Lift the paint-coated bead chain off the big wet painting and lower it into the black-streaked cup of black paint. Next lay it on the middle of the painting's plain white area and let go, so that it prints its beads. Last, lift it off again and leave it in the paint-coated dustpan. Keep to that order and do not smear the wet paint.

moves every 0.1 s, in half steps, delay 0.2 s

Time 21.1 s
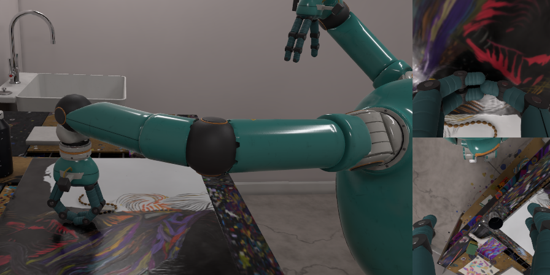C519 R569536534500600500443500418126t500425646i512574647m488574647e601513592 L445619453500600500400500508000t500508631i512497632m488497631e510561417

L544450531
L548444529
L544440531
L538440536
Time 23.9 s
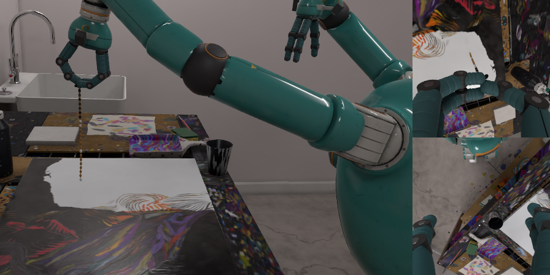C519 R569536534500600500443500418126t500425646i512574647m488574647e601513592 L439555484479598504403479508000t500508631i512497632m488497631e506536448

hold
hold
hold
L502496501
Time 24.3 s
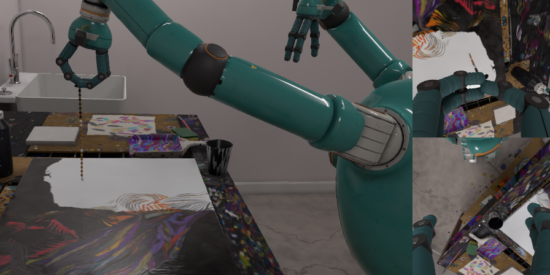C519 R569536534500600500443500418126t500425646i512574647m488574647e601513592 L439555484479598504403479508000t500508631i512497632m488497631e506536447

L506490505
L516480512498502499500
L526472519498504499500
L534466528500504497500e511474508
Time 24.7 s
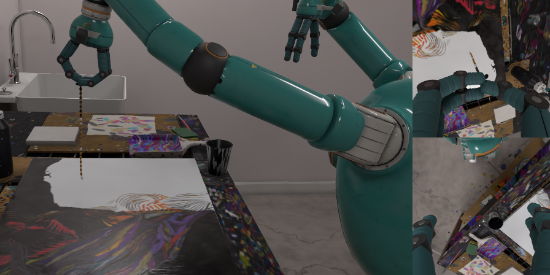C519 R569536534500600500443500418126t500425646i512574647m488574647e601513592 L440554485479598504403479508000t500508631i512497632m488497631e506535448

L545462534498506496500e514466508
L558460543498508496500e516464505
L568460553500510497500e519458502
L577472558498510496500e519464502
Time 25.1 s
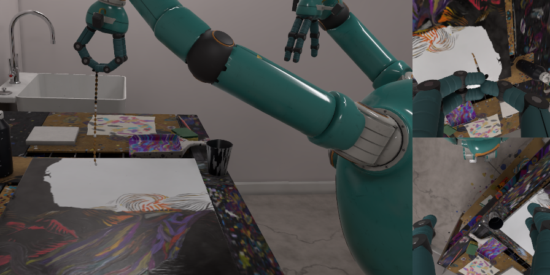C519 R569536534500600500443500418126t500425646i512574647m488574647e600514592 L449546491481598504403481512000t500508631i512497632m488497631e508530450

L583478562498512496500e522462501
L586490565498512496500e520464503
L588496566499512494500e518468509
L590498567499512494500e514476518
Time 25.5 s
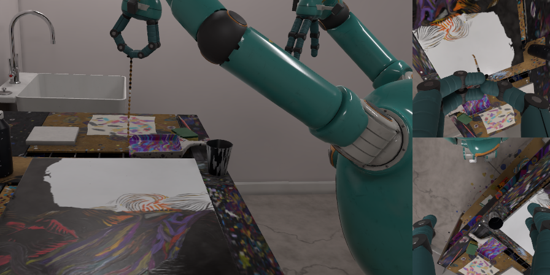C519 R569536534500600500443500418126t500425646i512574647m488574647e601514592 L469540506484599504404483522000t500508631i512497632m488497631e513520450

L588500569501512496500
L587500568501514496500
L588500566501514496500
L588500566504512495500
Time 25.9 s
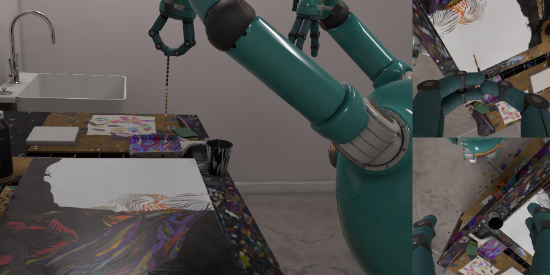C519 R569536534500600500443500418126t500425646i512574647m488574647e601514592 L487540519487599504406486530000t500508631i512497632m488497631e516516453

L586500565504512495500
L577500560502512497500
L568500553504510498500
L558500543505508496500e512488527
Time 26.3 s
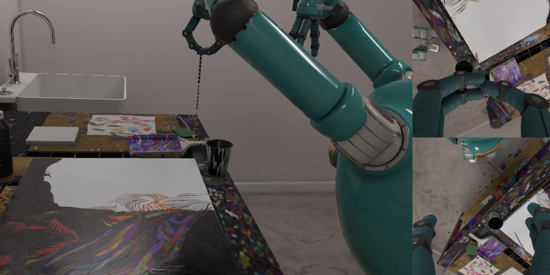C519 R569536534500600500443500418126t500425646i512574647m488574647e601513592 L506540533490599506409488539000t500508631i512497632m488497631e518514461

L548500536502508497500
L537500528501506496500
L526502522
L514502511501502498500
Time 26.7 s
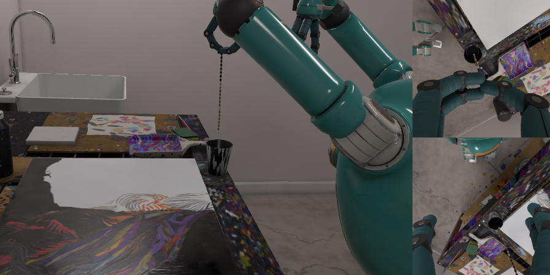C519 R569536534500600500443500418126t500425646i512574647m488574647e601513592 L518540543492599509411489544000t500508631i512497632m488497631e521512469

L506500505
hold
L502500501
hold
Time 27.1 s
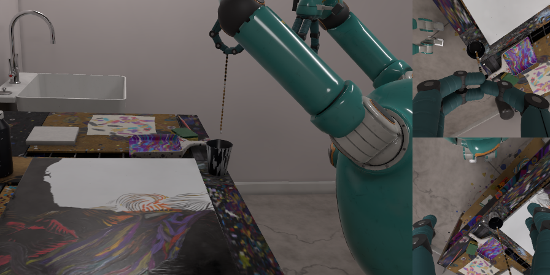C519 R569536534500600500443500418126t500425646i512574647m488574647e601513592 L521540545493599510411490545000t500508631i512497632m488497631e521511471

hold
hold
hold
hold
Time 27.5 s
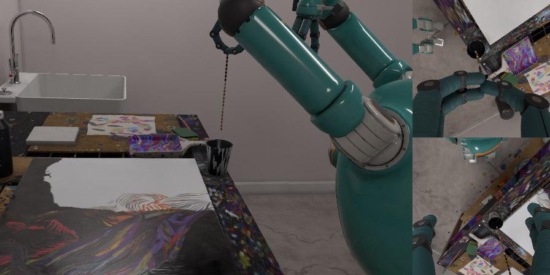C519 R569536534500600500443500418126t500425646i512574647m488574647e601513592 L521540545494599510411490545000t500508631i512497632m488497631e521511471

hold
hold
hold
hold
hold
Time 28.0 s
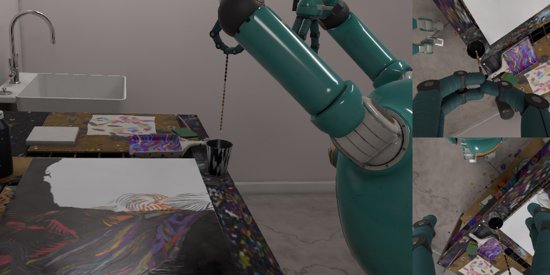C519 R569536534500600500443500418126t500425646i512574647m488574647e601513592 L521540545494599510411490545000t500508631i512497632m488497631e521511471

hold
hold
hold
hold
hold
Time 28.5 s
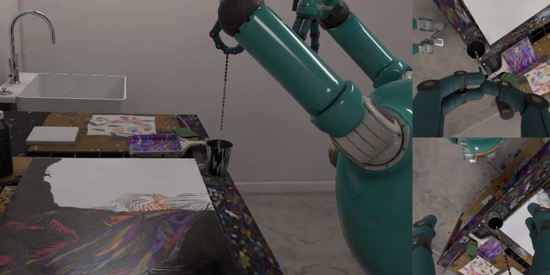C519 R569536534500600500443500418126t500425646i512574647m488574647e601513592 L521540545494599510411490545000t500508631i512497632m488497631e521511471

hold
L499500502
L498500503
L496502505
L496504505
L496514505498500499500
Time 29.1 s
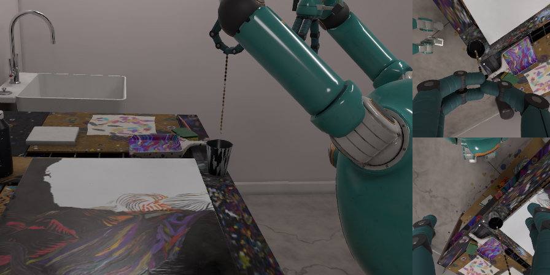C519 R569536534500600500443500418126t500425646i512574647m488574647e601513592 L521540545494599510411490545000t500508631i512497632m488497631e521511472

L495528504497500498500
L495544504497500498500
L498558503497500498500
L498574503497500498500
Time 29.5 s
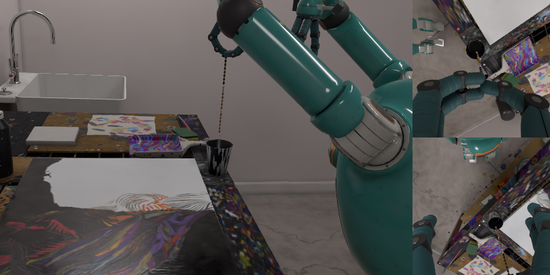C519 R569536534500600500443500418126t500425646i512574647m488574647e601513592 L520544546495600508411492545000t500508631i512497632m488497631e520514473

L499584502497500498500
L500590500497500498500
L500590500497500498500e481532496
L500588500497500498500e482532497
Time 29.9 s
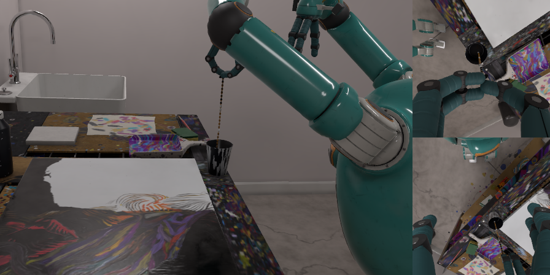C519 R569536534500600500443500418126t500425646i512574647m488574647e601513592 L520559547496600506411494545000t500508631i512497632m488497631e516519472

L501588498497502498500e484530498
L501588498497502498500
L500588500497500498500
L500584500
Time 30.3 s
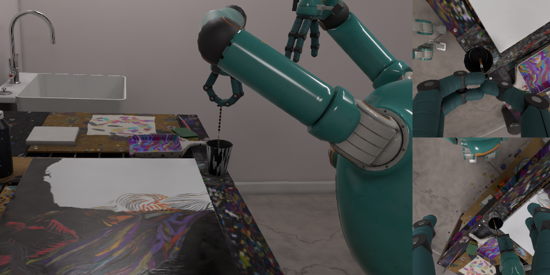C519 R569536534500600500443500418126t500425646i512574647m488574647e601513592 L520579547498600503411497546000t500508631i512497632m488497631e512526472

L500574500500500497500
L500560500
L500544500498500499500
L501526498
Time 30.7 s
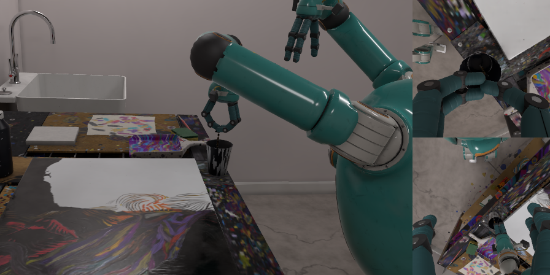C519 R569536534500600500443500418126t500425646i512574647m488574647e601514592 L520599547500600501411499546000t500508631i512497632m488497631e508536473

L500514500
hold
hold
L500500500
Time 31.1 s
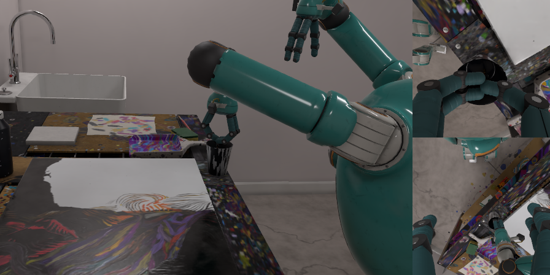C519 R569536534500600500443500418126t500425646i512574647m488574647e601513592 L520604547500600500411500546000t500508631i512497632m488497631e508538474

hold
hold
hold
hold
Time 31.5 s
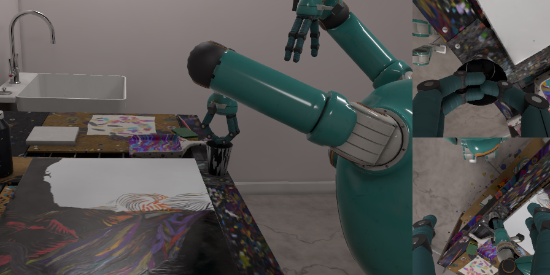C519 R569536534500600500443500418126t500425646i512574647m488574647e601513592 L520604547500600500411500546000t500508631i512497632m488497631e508538474

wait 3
L500498500
L500488500
L500474500498502499500
L500450500500506500500
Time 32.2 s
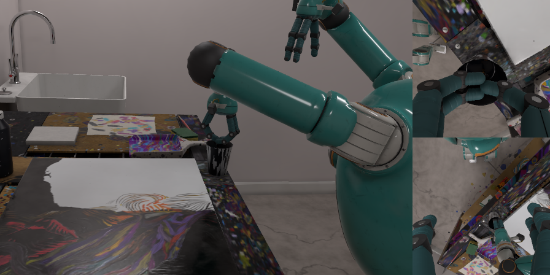C519 R569536534500600500443500418126t500425646i512574647m488574647e601513592 L520604547500600500411500546000t500508631i512497632m488497631e508538474

L502426501500508500500
L499410502500510500500
L499402502500510500500
L500410500499510502500e520458503
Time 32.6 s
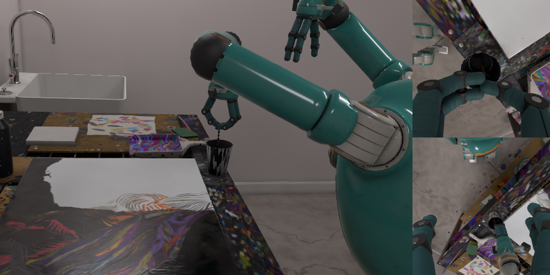C519 R569536534500600500443500418126t500425646i512574647m488574647e601513592 L520591547500600500413500550000t500508631i512497632m488497631e509533473

L500426500497512500500
L500446500498512499500
L500458500500510500500
L499458502502510501500
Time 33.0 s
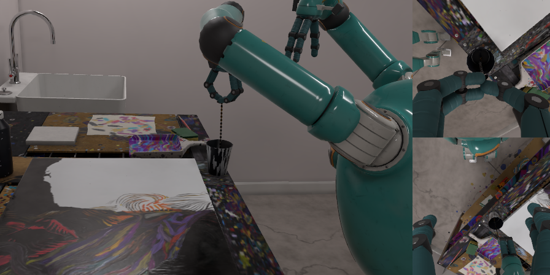C519 R569536534500600500443500418126t500425646i512574647m488574647e600514592 L520573547500600500418500557000t500508631i512497632m488497631e513525474

L499446502502512501500
L494430498503510502500
L488420496505510504500
L479418494507512508500
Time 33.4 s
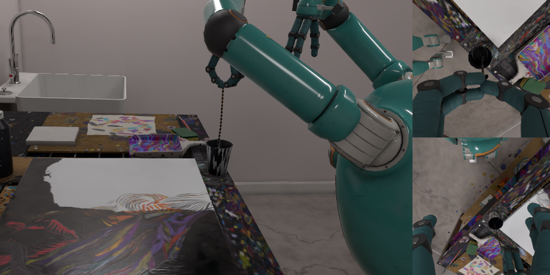C519 R569536534500600500443500418126t500425646i512574647m488574647e600514592 L520562547500600501423499564000t500508631i512497632m488497631e515522474

L472426491507512508500
L460450487505510506500
L449478484504510505500
L442508481499510502500e494502485
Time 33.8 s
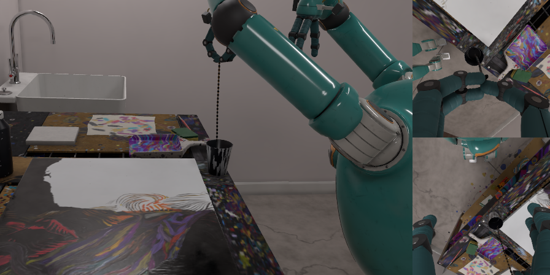C519 R569536534500600500443500418126t500425646i512574647m488574647e600514592 L514545545496600507429492570000t500508631i512497632m488497631e519516474

L437532480494510498500e494504488
L436550479492506497500e486516492
L437560478492504494500e479530494
L442554477494502495500
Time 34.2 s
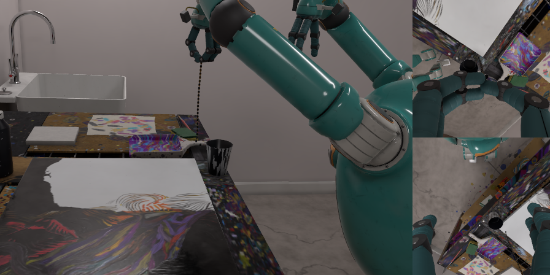C519 R569536534500600500443500418126t500425646i512574647m488574647e601514592 L501548541496600505435493575000t500508631i512497632m488497631e518516471

L450548477495502496500
L458536479497500498500
L464530481
L470528480
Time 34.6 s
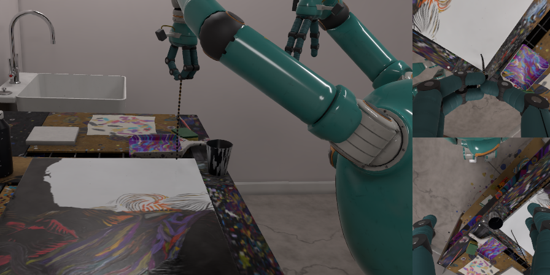C519 R569536534500600500443500418126t500425646i512574647m488574647e600514592 L489559536500600501436499577000t500508631i512497632m488497631e513523469

L471530478
L471534476
L469538474498500499500
L467546470
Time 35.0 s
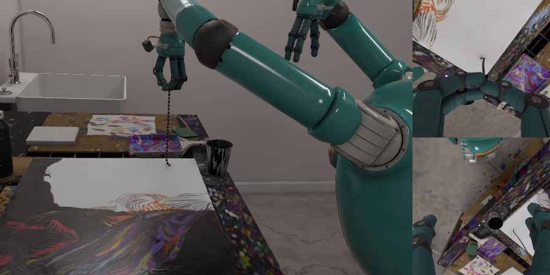C519 R569536534500600500443500418126t500425646i512574647m488574647e601514592 L482566532500600500435499576000t500508631i512497632m488497631e511527466

L466550469
L462554467
L461556466
L459556464500502500500
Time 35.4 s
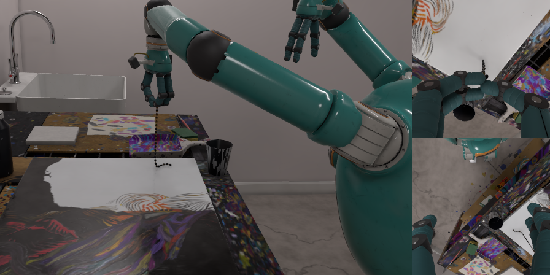C519 R569536534500600500443500418126t500425646i512574647m488574647e600514592 L475576525500600500435500576000t500508631i512497632m488497631e508531461

L458556463
L458556463
L458556463
L456556465
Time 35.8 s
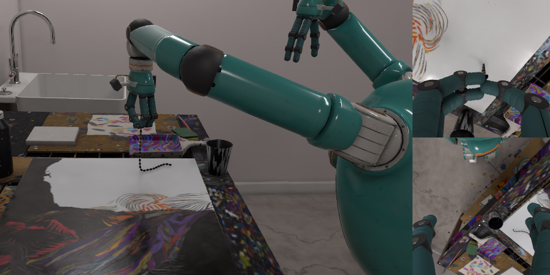C519 R569536534500600500443500418126t500425646i512574647m488574647e600514592 L465589517500600500436500577000t500508631i512497632m488497631e505538456

L456556465
L458556463
L458556463
L458554463
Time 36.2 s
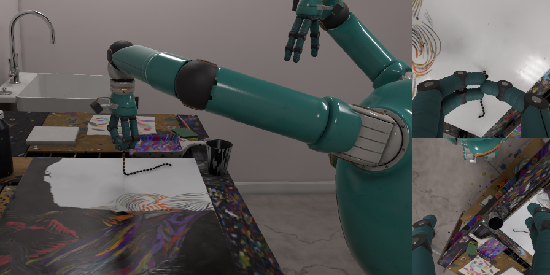C519 R569536534500600500443500418126t500425646i512574647m488574647e600514592 L454603509500600500436500577000t500508631i512497632m488497631e503546453

L458554463
L461550466
L466542469
L474528478
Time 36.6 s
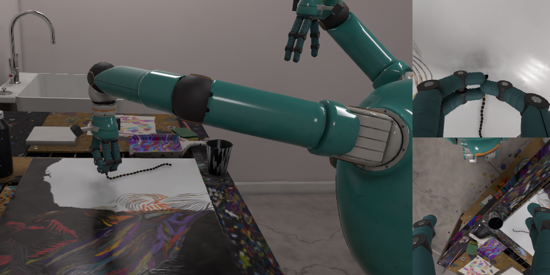C519 R569536534500600500443500418126t500425646i512574647m488574647e600514592 L446614501500600500436500577000t500508631i512497632m488497631e502551452

L484516488
L492508494t500498497i500501498m500500498
Lt500504498i500494498m500494499
Lt500508499i500489499m500489499
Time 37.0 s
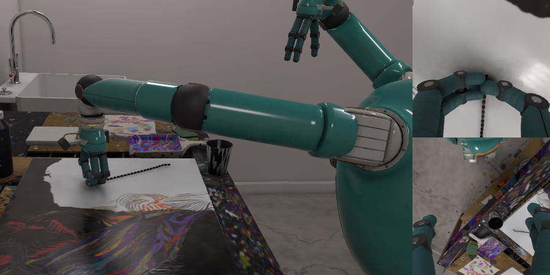C519 R569536534500600500443500418126t500425646i512574647m488574647e600514592 L441619497500600500436500577000t500508631i512497632m488497631e501556454

Lt500509500i500489500m500489500
Lt500506500
Lt500502500i500497500
Lm500499500
